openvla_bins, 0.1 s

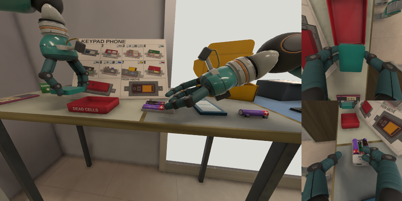R 58 0 283, -85 39 36, 23 -34 91, 50, tips 0 -34 145, 12 32 147, -12 33 146. L -261 -40 331, 6 95 30, -24 30 -92, 54, tips 0 35 145, 12 -36 146, -12 -36 146. Base. Head 4 18. Camera 134, 0 -95 -32

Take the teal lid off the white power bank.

128 128 128 128 128 128 110 128 128 128 128 128 128 128 128 128 115 134 130 128 128 128 80 128 128 128 128 128 128 128 128 128 128 128 128 128 128
